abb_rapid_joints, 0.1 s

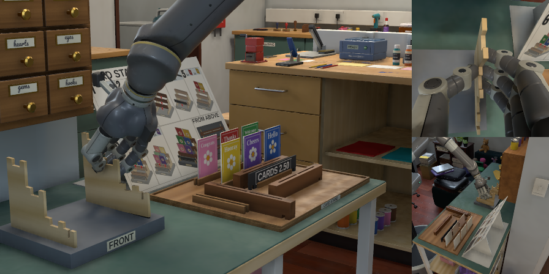R joints -52 53 -44 97 3 19 129, 744 113 120, 53 -31 -79, -39 -91 9, 1, tips 0 -14 176, 30 10 178, 0 10 178, -30 10 179. Torso joints 761. Base. Camera 174 1230 448, 30 -93 -22, -95 -31 0
MoveAbsJ [-52.0,53.4,-43.9,97.4,2.7,19.1,128.7], vmax, fine, tool0;
g_MoveTo 0.9;
Set_thumb [0.0,-13.9,175.7];
Set_index [30.3,10.2,178.3];
Set_middle [0.0,10.2,177.8];
Set_ring [-30.3,9.7,178.5];
Set_torso [761.4];
Set_base [0.0,0.0,0.0];

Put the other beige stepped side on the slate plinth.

MoveAbsJ [-52.9,54.1,-44.6,98.4,3.4,17.2,130.0], vmax, fine, tool0;
g_MoveTo 0.3;
Set_thumb [0.0,1.4,168.8];
Set_index [30.3,2.2,174.9];
Set_middle [0.0,3.8,175.2];
Set_ring [-30.3,0.4,174.7];
